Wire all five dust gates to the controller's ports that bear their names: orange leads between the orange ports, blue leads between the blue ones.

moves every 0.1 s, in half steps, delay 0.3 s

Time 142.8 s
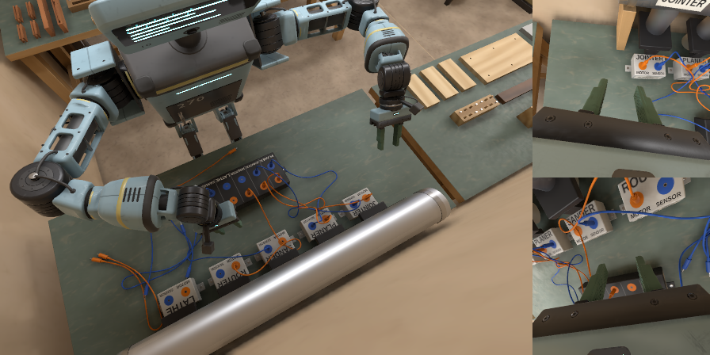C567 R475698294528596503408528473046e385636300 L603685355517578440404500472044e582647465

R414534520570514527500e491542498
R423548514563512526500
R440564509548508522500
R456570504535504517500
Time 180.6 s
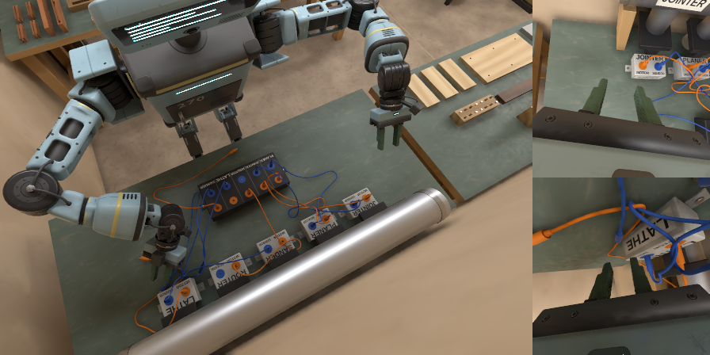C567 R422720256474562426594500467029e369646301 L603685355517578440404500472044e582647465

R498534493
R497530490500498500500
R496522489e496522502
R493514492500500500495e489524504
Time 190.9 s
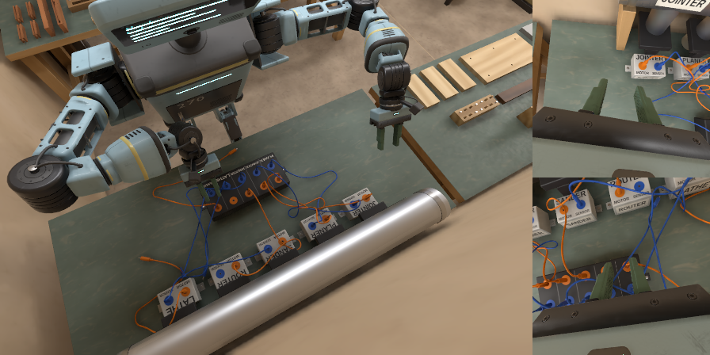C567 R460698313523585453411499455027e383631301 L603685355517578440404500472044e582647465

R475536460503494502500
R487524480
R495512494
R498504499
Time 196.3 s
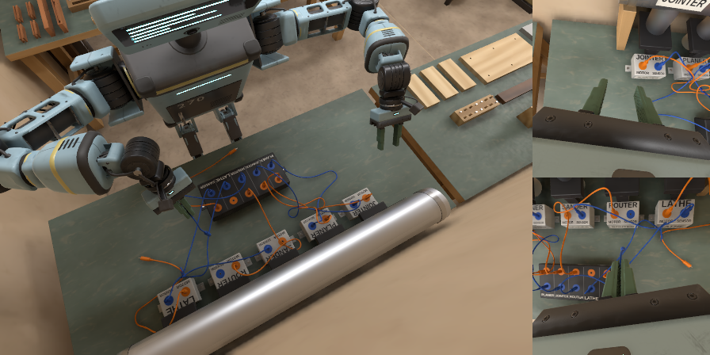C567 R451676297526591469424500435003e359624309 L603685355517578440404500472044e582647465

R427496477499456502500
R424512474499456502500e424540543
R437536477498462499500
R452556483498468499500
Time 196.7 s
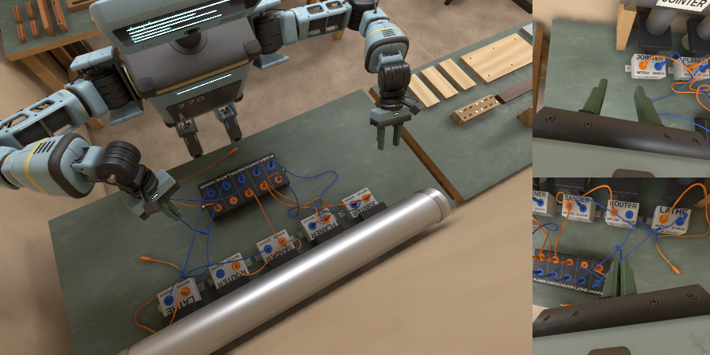C567 R443673294532591475437500422003e348629313 L603685355517578440404500472044e582647465

R461572488498472499500
R467576490497476498500
R464574495495482496500
R456564501496488495500
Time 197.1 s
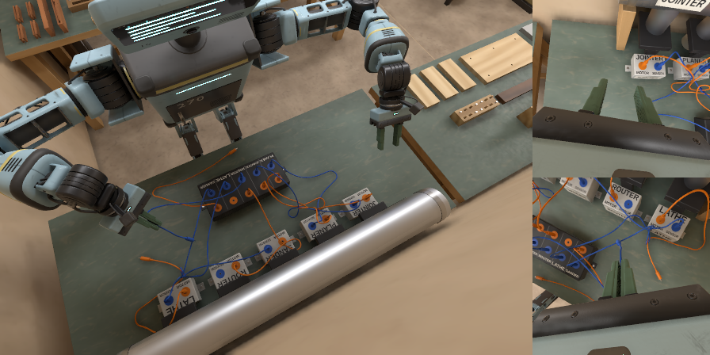C567 R429680290539591485462501407003e334638321 L603685355517578440404500472044e582647465

R451554508498494493500
R446548511499498494500
R445546513499500494500
R446546514498500493500
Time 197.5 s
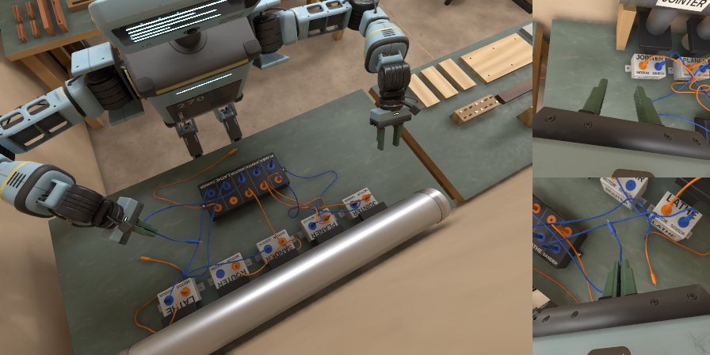C567 R421695289544589489476500403003e327646328 L603685355517578440404500472044e582647465

R450550512496500495500
R457554510498500496500
R461558508499500494500
R464560507499500494500e487512533
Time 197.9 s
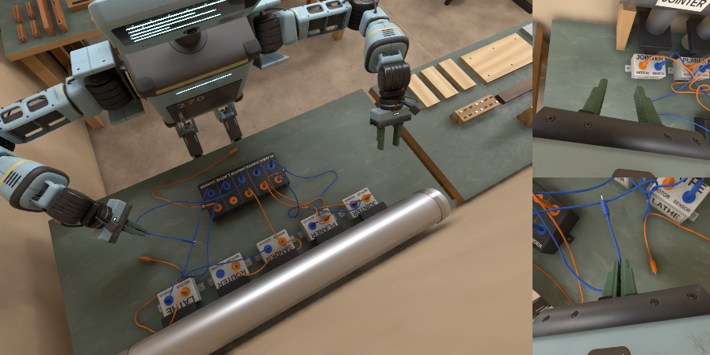C567 R410706291548587489477500403003e318651340 L603685355517578440404500472044e582647465

R465558509498500496500e490514530
R470552507498500496500
R476538504
R485526503500500497500
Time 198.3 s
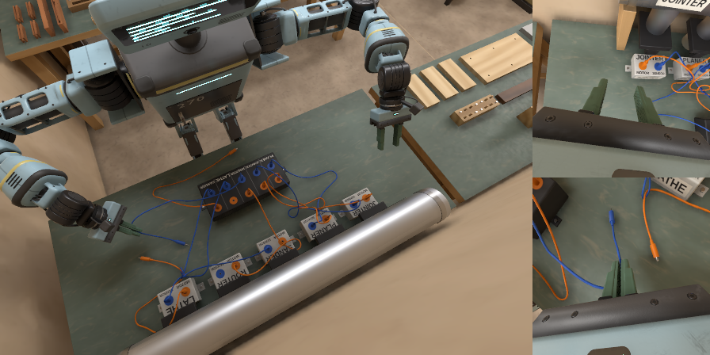C567 R401718294552584488477500403003e314653348 L603685355517578440404500472044e582647465

R492512501
hold
hold
hold
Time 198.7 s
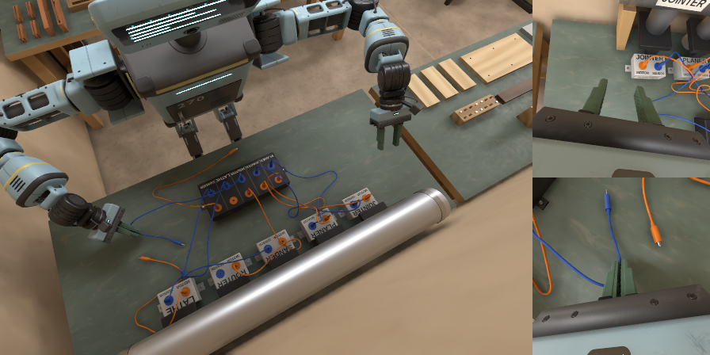C567 R396727295554583487477500403003e313655352 L603685355517578440404500472044e582647465

R502500501500500500510
hold
hold
hold
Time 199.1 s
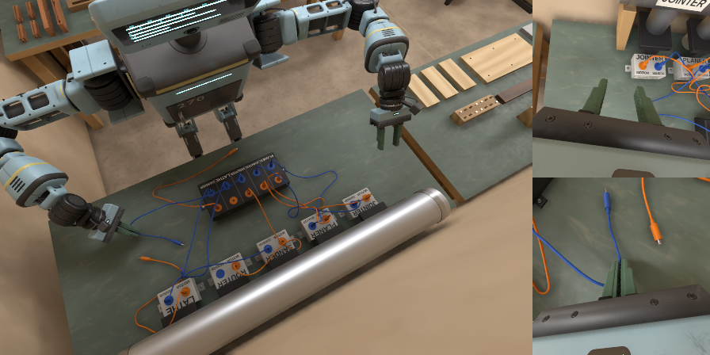C567 R395727295555583487477500403003e313655352 L603685355517578440404500472044e582647465

R497496500500500500513
R494486501
R490474503503502500500
R488462503504508498500
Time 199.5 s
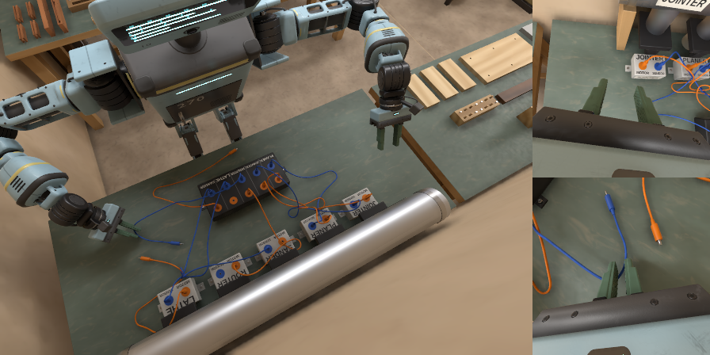C567 R395727295555583487477500403013e313655352 L603685355517578440404500472044e582647465

R493460502512518494503
R503466500520532490500
R515478497529546485505
R526490492536556480500e503502492
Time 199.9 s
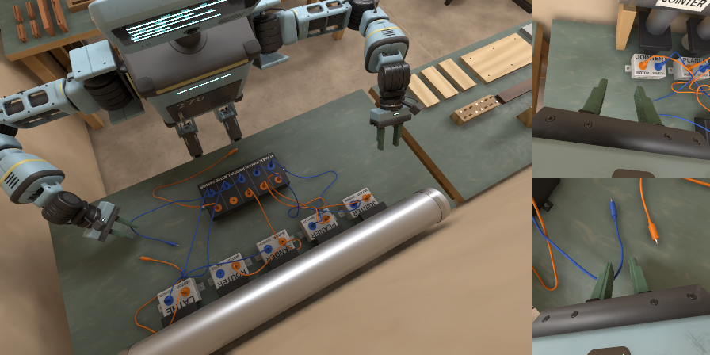C567 R394722295555583487474502403026e311655356 L603685355517578440404500472044e582647465

R532496492543562477504e505502484
R532496492544562476500e506498482
R532496492546562477503e506498482
R533496493546560477500
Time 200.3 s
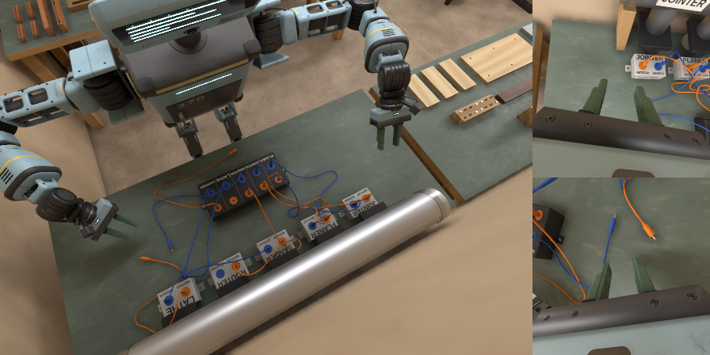C567 R396717295558580485447524419034e311655356 L603685355517578440404500472044e582647465

R532498492547560475503
R532498492548560474500
R530498493548558474500
R530498493550556475500
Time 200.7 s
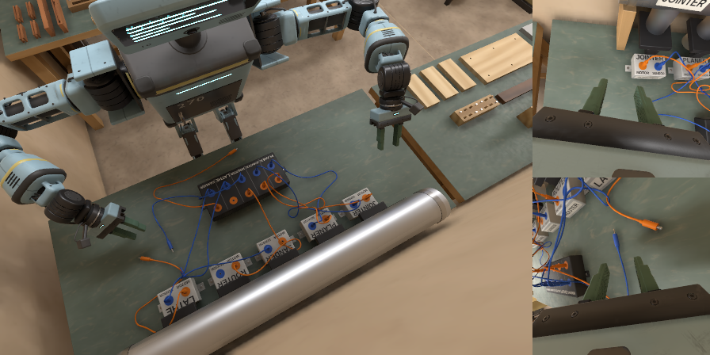C567 R403716293563575483425555464041e313655352 L603685355517578440404500472044e582647465

R530498493551556474500
R532498492552554472500
R530498493552554472503
R530500493554552473500
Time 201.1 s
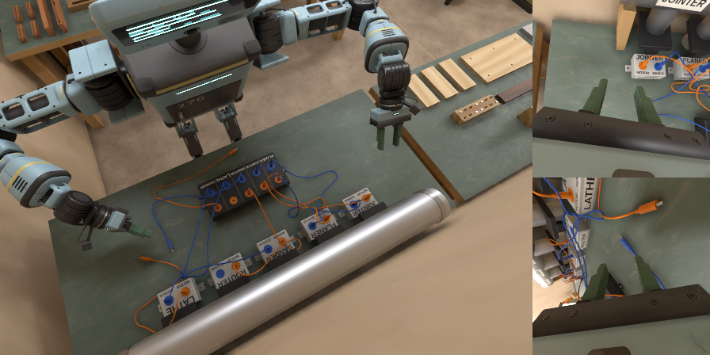C567 R410716291568570480433571520044e314654348 L603685355517578440404500472044e582647465

R530500493555550472500
R532500492556550470500
R529500492556550470500
R530500493556548470500
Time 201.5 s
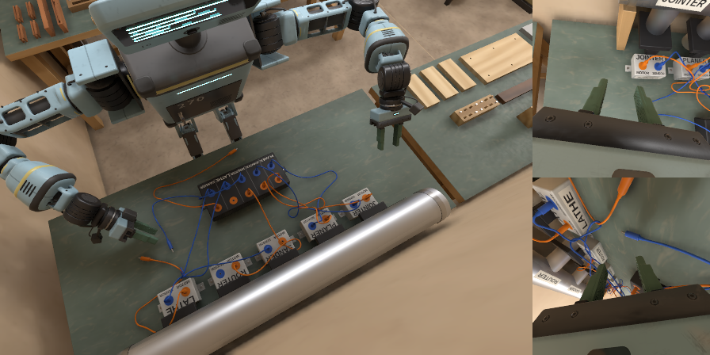C567 R417715290573565478464563569047e317653343 L603685355517578440404500472044e582647465

R528502494552544472500
R524508496547536475500
R518512496536526483500
R510512497521516489500
